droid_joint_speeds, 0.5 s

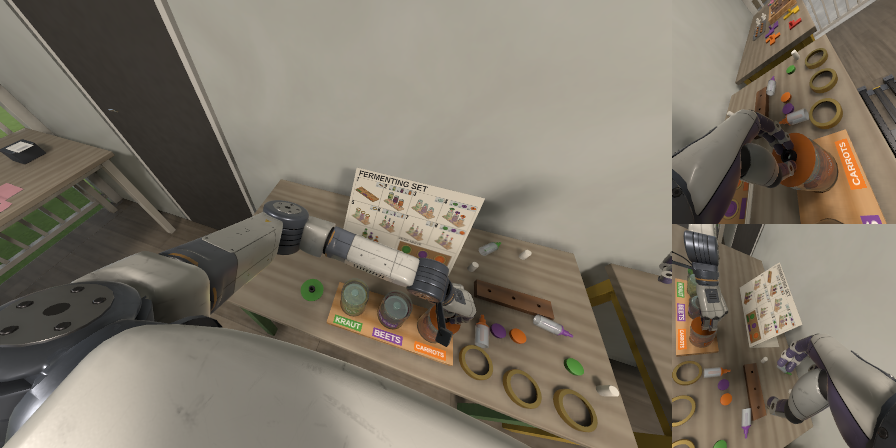R joints 62 94 -54 100 119 -71 -46, 440 -460 427, 0 0 -100, 64 77 0, 44, tips 15 17 124, 24 76 125, 6 77 125, -10 40 66, -21 39 60. L joints 57 5 -96 94 41 -49 25, 381 -191 145, 1 -2 -100, -30 95 -2, 14, tips 15 -35 125, 24 -63 125, 6 -64 125, -10 -43 56, -22 -42 51. Torso joints 915. Base. Head 20 52. Camera 120 26 769, 57 21 -79, 35 -94 0

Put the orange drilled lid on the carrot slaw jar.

[0.00, 0.00, 0.00, 0.00, 0.00, 0.00, 0.00, 0.54, 0.000, 0.000, 0.000, 0.000, 0.000, 0.000, 0.000, 0.000, 0.000, 0.000, 0.000, 0.000, 0.000, 0.000, 0.000, 0.00, 0.00, 0.00, 0.01, 0.00, 0.00, 0.00, 0.61, -0.004, 0.035, 0.003, 0.001, -0.024, 0.001, 0.000, -0.022, 0.001, 0.001, 0.004, 0.009, 0.001, 0.004, 0.006, 0.000, 0.000, 0.000, 0.000, 0.00, 0.00]
